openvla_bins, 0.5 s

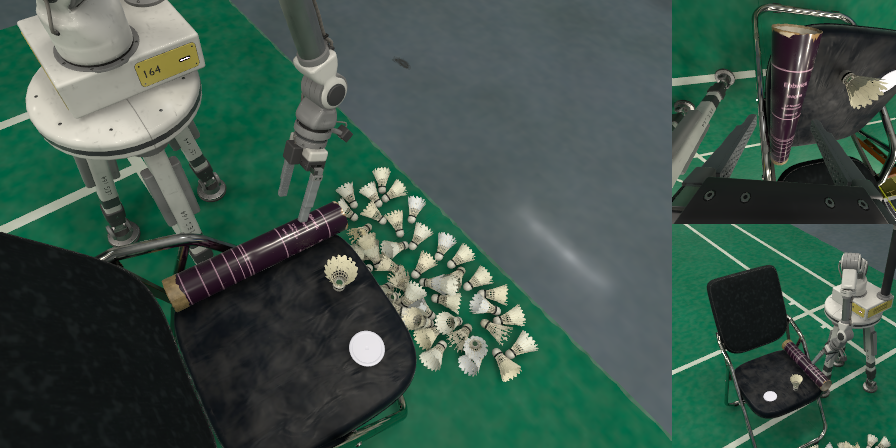R -86 -43 911, -27 80 54, 51 59 -62, 80. Camera 1280, 5 -53 -85

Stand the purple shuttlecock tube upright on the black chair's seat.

117 163 147 126 129 129 255
